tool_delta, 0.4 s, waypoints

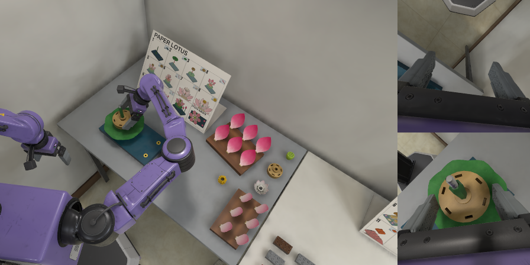R -243 968 660, -59 79 -17, -28 -1 96, 94. L -450 906 429, 0 100 0, -99 0 11, 94. Base. Camera 1085, 6 85 52, 100 -7 0

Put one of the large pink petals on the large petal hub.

R489487396503491496500 L500500500 B500500500
